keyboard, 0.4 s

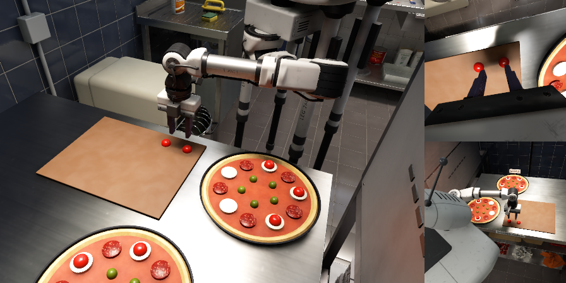R -70 542 714, 1 100 0, 94 -1 -35, 41. Base. Camera 614, 3 63 78, 100 -4 0

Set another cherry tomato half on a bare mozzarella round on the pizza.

> a36 f21 w12
